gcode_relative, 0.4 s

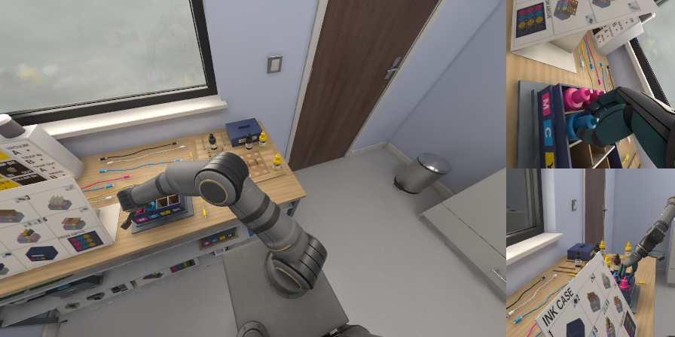R 444 421 106, 13 -13 -98, 79 61 2, 15, tips 13 26 104, 21 54 105, 5 53 106. Base. Camera 11 134 710, 60 -21 -78, -33 -94 0

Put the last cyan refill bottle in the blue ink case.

G91 G1 X0.5 Y-0.4 Z3.2 A0.0 B0.0 C0.0 S18.3
M100 (thumb) -1.3 -13.4 3.9
M100 (index) 1.2 7.9 1.7
M100 (middle) -0.2 9.6 3.3
